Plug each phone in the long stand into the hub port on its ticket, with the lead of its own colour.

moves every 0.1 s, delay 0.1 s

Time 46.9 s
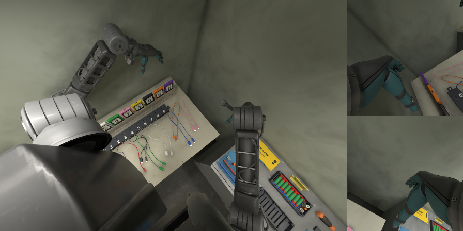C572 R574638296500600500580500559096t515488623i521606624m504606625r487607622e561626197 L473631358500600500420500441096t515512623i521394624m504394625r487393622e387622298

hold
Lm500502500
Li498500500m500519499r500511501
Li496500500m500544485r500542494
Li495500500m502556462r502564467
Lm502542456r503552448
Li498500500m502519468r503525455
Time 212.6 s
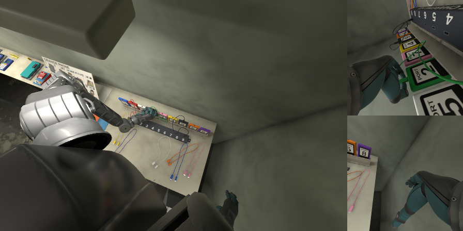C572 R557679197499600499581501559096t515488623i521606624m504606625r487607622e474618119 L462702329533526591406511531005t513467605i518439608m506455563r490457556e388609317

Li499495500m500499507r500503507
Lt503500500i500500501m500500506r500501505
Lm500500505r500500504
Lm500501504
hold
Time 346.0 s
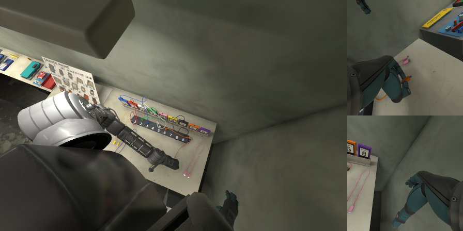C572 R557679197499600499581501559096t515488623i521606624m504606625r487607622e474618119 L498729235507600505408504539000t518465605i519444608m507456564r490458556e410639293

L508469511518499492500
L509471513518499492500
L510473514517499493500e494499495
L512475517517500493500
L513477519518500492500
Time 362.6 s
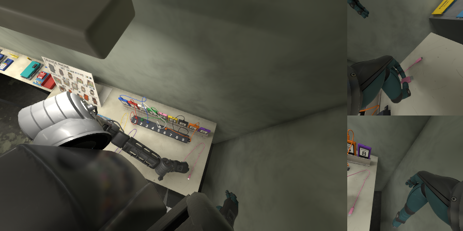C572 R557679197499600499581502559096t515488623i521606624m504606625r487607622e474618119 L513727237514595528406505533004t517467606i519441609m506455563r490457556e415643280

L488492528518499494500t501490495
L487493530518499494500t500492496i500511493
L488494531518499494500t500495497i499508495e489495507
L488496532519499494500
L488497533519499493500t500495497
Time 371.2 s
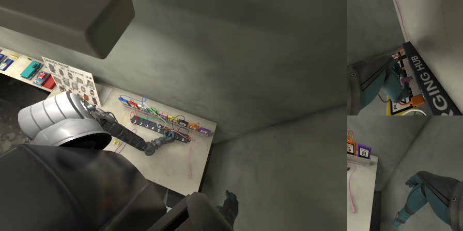C572 R557679197499600499581501559096t515488623i521606624m504606625r487607622e474618119 L498726295533528590406508532004t518467607i518441609m506455563r490457556e412640290

hold
hold
L500501499498500504500
L499501499497501507500
L499501500496502509500
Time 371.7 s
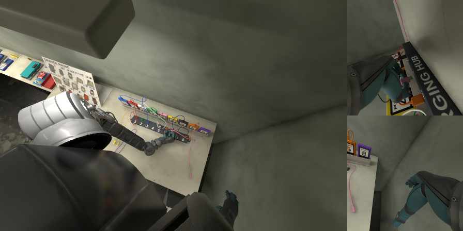C572 R557679197499600499581501559096t515488623i521606624m504606625r487607622e474618119 L498726294532531589406505532004t518467607i518441609m506455563r490457556e411640290

L499502500496502509500
L500503500497501506500
L500505500
L500505500
L499505499
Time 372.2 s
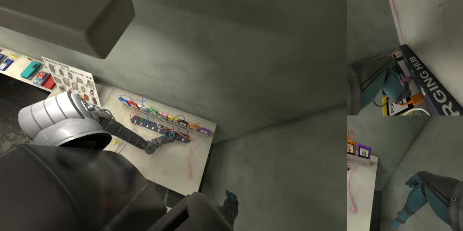C572 R557679197499600499581501559096t515488623i521606624m504606625r487607622e474618119 L498728294531538587406497534004t518467607i518441609m506455563r490457556e409639292

L499504499
Lt500491495i502511494
Lt501489494i502512493
Lt502487494i503514492
Lt502486493i503515491
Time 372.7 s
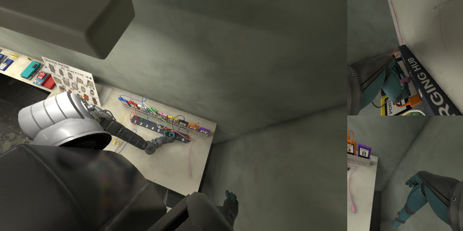C572 R557679197499600499581501559096t515488623i521606624m504606625r487607622e474618119 L498729294531538587406497534004t517467607i518441609m506455563r490457556e410639291

Lt503484492i504517490
Lt503481489i504520487
L498504501500500499500t504476485i505524483
L498506501499499497500t505476484i506524482
L497507500498498497500t505475484
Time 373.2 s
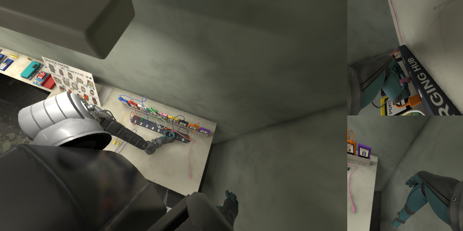C572 R557679197499600499581501559096t515488623i521606624m504606625r487607622e474618119 L498729294531538587406498534003t516466606i518441609m506455563r490457556e410639291

L496506500497496497500
L495506500496496497500
L495506499496498497500t506477485
L495506499498502499500
L495506499501505500500
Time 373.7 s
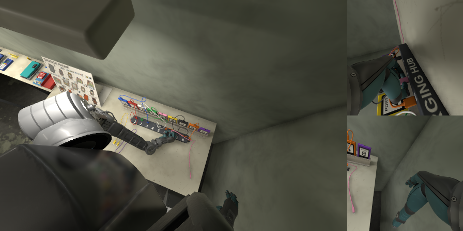C572 R557679197499600499581501559096t515488623i521606624m504606625r487607622e474618119 L497731295530540586405506530003t516466606i518442609m506455563r490457556e411640290

L495506498502507500500
L496506498502507500500
L496506499500504501500
L496505499498500501500
L496506499499496501500
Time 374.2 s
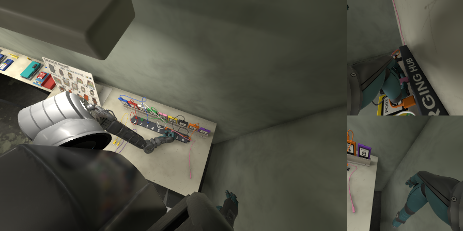C572 R557680197499600499581501559096t515488623i521606624m504606625r487607622e474618119 L498731294536538585407506537002t516466606i518441609m506455563r490457556e411639292

L496506498501495500500
L496506498502498501500
L496505498501501501500t506477485
L496505498500502501500
hold
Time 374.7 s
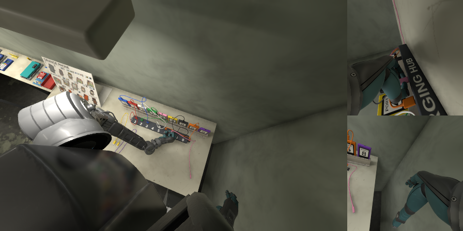C572 R557679197499600499581501559096t515488623i521606624m504606625r487607622e474618119 L497731294533537587406507533002t515466606i518441609m506455563r490457556e412640290

hold
L496505499499500502500
L496506499497498502500
L496507499498499502500
L496506498502504500500
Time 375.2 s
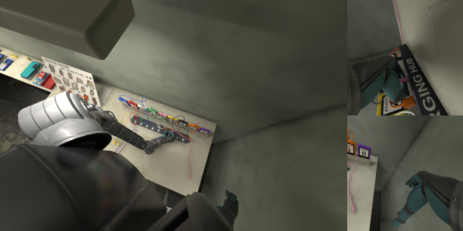C572 R557679197499600499581501559096t515488623i521606624m504606625r487607622e474618119 L497731294532540586405507532002t515466606i518441609m506455563r490457556e412640290

L495506498504505500500
L496506498502501501500
L496506498499498501500
hold
hold
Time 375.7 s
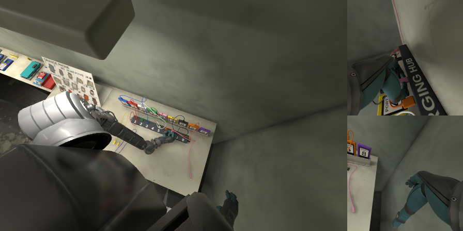C572 R557679197499600499581501559096t515488623i521606624m504606625r487607622e474618119 L497731294534537586406507534002t515465606i518441609m506455563r490457556e412640290

L500501499t504482489i504520487
L500501500t501494497i501508497
Lt500501500i500499500
L499501501t499503500i499497500
L498499500t500505501i500497500
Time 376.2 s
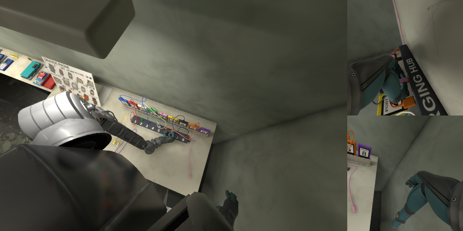C572 R557679197499600499581501559096t515488623i521606624m504606625r487607622e474618119 L498731294534538586406506534004t514467606i518440609m506455563r490457556e412640291

L498498499t500504501
Lt500503500
Lt500502499
L499500501t500502499
hold
Lt500503500
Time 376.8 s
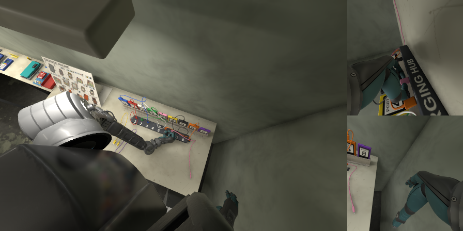C572 R557679197499600499581501559096t515488623i521606624m504606625r487607622e474618119 L497730294534538586406506534008t515469605i518438609m506455563r490457556e411640291

L498498498
L497496494
L496492487498500501500t500501501
L496489481495499501500t500498501i500499500m500500501
L497487479490498502500t501497500i500499499m500501505r500502505
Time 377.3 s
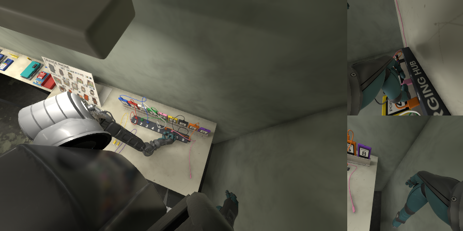C572 R557679197499600499581501559096t515488623i521606624m504606625r487607622e474618119 L496727289533541585406506533010t515471606i518437609m506455563r490457556e408639290

L499487478485497503500t502500501i500497499m500501506r500503506
L503486476482497503500m500500506r500502508
L506486473481497503500m500500506r500501506
L510488470480497504500t501501500m500501505
L513490468480497504500m500501504r500500502
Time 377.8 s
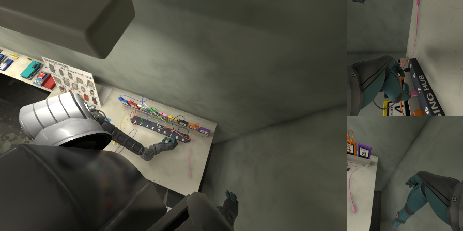C572 R557679197499600499581501559096t515488623i521606624m504606625r487607622e474618119 L497722275525567570404509525011t517471607i518434608m506456572r490460565e401635290

L517491466481497503500
L519493463481496503500
L522496461480496504500
L525498460480497504500e517511486
L528501460481497503500e522512486
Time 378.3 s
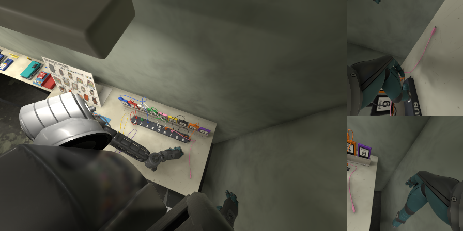C572 R557679197499600499581501559096t515488623i521606624m504606625r487607622e474618119 L507719255516588544402510516011t517471606i518434608m506456574r490460566e405639283

L529504460481497503500
L529507460480496504500
L529510463480496504500
L528514465480497504500
L526517469481497503500
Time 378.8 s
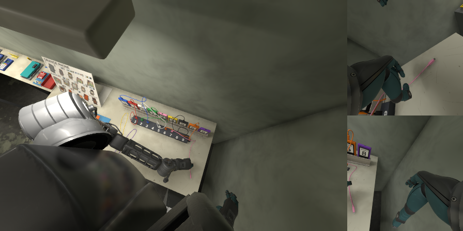C572 R557679197499600499581501559096t515488623i521606624m504606625r487607622e474618119 L521724234508599512401507507011t517471606i518434608m506456574r490460566e419645274

L523520474482497503500
L519523479484497503500
L513522487490498502500
L506519493
L501512497
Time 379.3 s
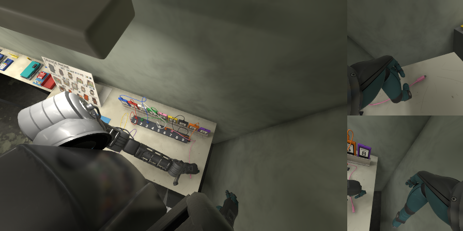C572 R557679197499600499581501559096t515488623i521606624m504606625r487607622e474618119 L530734224504599491400504502011t517471606i518434608m506456574r490460566e431647269

L500506499
hold
hold
hold
L500501494e502500498
L499504487e504500490
